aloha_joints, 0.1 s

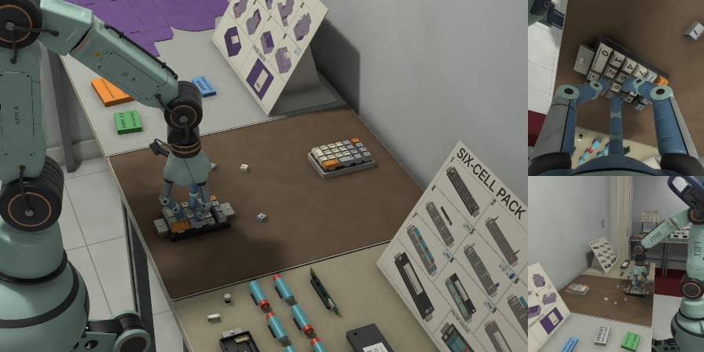R joints 14 -15 135 4 47 -14, 270 -68 46, 1 -1 -100, 100 -4 1, 25, tips 0 -21 146, 18 10 147, -18 10 147. Torso joints 86. Base. Camera -119 -1418 1199, 30 74 -61, 93 -37 1
[0.252, -0.258, 2.354, 0.062, 0.819, -0.250, 0.18, 0.000, -0.021, 0.146, 0.018, 0.010, 0.147, -0.018, 0.010, 0.147, 0.086, 0.000, 0.000, 0.000]

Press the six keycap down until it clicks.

[0.248, -0.263, 2.346, 0.060, 0.833, -0.244, 0.11, 0.000, -0.017, 0.146, 0.013, 0.008, 0.147, -0.013, 0.007, 0.147, 0.086, 0.000, 0.000, 0.000]
